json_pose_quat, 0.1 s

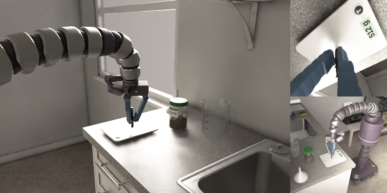R 742 268 60, 13 23 -96, -88 48 0, 10. Camera 237 -602 477, 53 79 -30, 83 -56 -1
{"arm": {"position": [0.742, 0.268, 0.060], "rotation": [0.114, -0.505, 0.853, 0.068], "gripper": 0.010}}

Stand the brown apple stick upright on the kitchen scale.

{"arm": {"position": [0.743, 0.268, 0.058], "rotation": [0.113, -0.505, 0.853, 0.068], "gripper": 0.049}}
